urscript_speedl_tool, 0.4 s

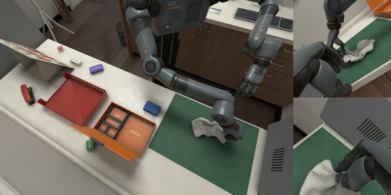R 373 731 163, 0 100 0, 89 0 -46, 0, tips 17 38 122, 24 53 125, 6 55 125, -13 47 121. L 453 653 364, -12 97 -23, 44 26 86, 36, tips 17 -21 123, 26 -73 125, 6 -73 125, -15 -73 121. Base. Camera 800, -5 89 45, 100 5 0

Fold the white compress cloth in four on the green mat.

speedl(in_tool([0.006, 0.017, 0.047, 0.00, 0.00, 0.00]), a=5) # right
rq_move(255) # right
set_thumb([0.000, 0.000, 0.000]) # right
set_index([0.000, 0.000, 0.000]) # right
set_middle([0.000, 0.000, 0.000]) # right
set_ring([0.000, 0.000, 0.000]) # right
speedl(in_tool([0.000, 0.000, 0.000, 0.00, 0.00, 0.00]), a=5) # left
rq_move(159) # left
set_thumb([0.000, 0.000, 0.000]) # left
set_index([0.000, 0.000, 0.000]) # left
set_middle([0.000, 0.000, 0.000]) # left
set_ring([0.000, 0.000, 0.000]) # left
set_base([0.000, 0.000, 0.000])
